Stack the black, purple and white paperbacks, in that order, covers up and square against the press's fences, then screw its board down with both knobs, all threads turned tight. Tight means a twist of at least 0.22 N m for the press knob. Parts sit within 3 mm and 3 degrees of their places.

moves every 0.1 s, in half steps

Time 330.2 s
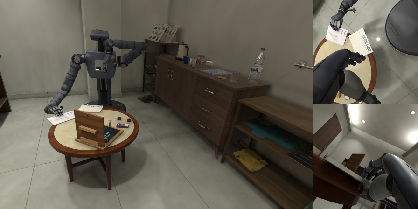C523 R314678570572536441528407477016t516532623i521562625m504564625r488564622l472566609e276658674 L404588638551585514582447524096t515512623i521394624m504394625r487393622l472396602e468539674

Rt499501501i500496500m500496500r500495500l500494500
Rt499499502
Rt500494502i500503501m500497501r500495500l500494500
Rm500496500r500495500l500494500
Rm500496500r500495500l500494500
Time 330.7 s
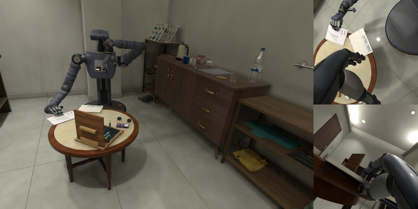C523 R314678570572536441528407477014t515531625i521561625m504559625r488558622l472559609e276658674 L404588638551585514582447524096t515512623i521394624m504394625r487393622l472396602e468539674

Rt500502500i500499500m500501500
Rt501514496i500493498m500498499r500498499l501500500
Rt502525491i499487496m500495497r500496498
Rt503530487i499485494m500492497r501495498l500501500
Rt503526488m500492497
hold
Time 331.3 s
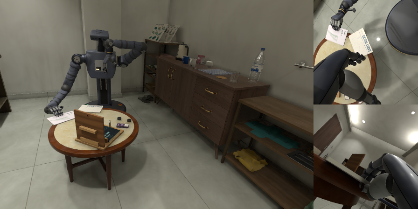C523 R314678570572536441528407478004t515538623i520557624m504558625r488556622l472556609e276658674 L404588638551585514582447524096t515512623i521394624m504394625r487393622l472396602e468539674

Ri500487495
Rm501492496
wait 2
R503468496504500503500
R509432493507500505500
R513404490507500507500
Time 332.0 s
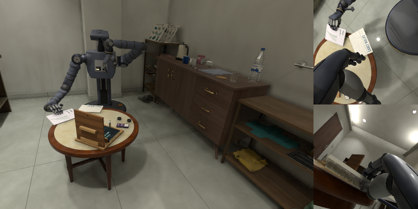C523 R315671569572539442530408476003t516539623i521557625m504557624r488556622l472556609e273658676 L404588638551585514582447524096t515512623i521394624m504394625r487393622l472396602e468539674

R515394490507498511500e442472505
R519388493510498513500t502522490i499485493r500494498e426458491
R526392499512496515500t501520491i499482492e421444482
R540410511514490518500e417428468
R551432524517484522500t499519492m500492497e418412458
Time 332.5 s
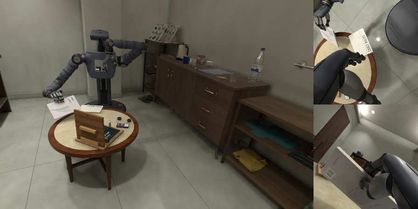C523 R321644568567554450544416468001t518542622i522559625m504557624r487554621l472556609e253645673 L404588638551585514582447524096t515512623i521394624m504394625r487393622l472396602e468539674

R555458533519482524500
R553476537519480526500
R549486538522482527500
R545488537522486527500
R537490534520492530500
